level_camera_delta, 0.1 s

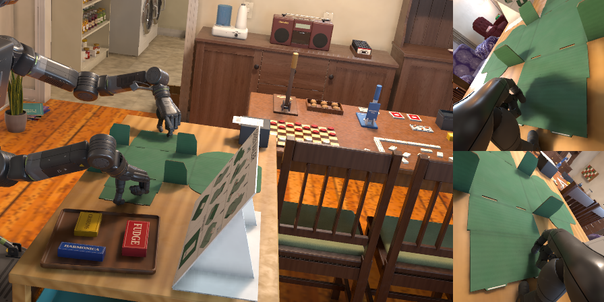R -178 777 1460, 8 99 6, 63 -10 77, 33, tips 15 14 109, 15 81 111, 6 43 75, -10 41 66, -21 39 59. L -137 777 1994, 7 99 -8, -50 10 86, 33, tips 14 -14 109, 15 -80 110, 6 -44 74, -10 -40 66, -21 -39 60. Base. Camera 779, 5 38 92, 99 -12 0

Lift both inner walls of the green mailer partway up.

R501502510500500500501t501500501i499500500m500501500r500500500l500500500 L500502489500500500501t501501501i500500500m500500500r500500500l500500500 B500500500
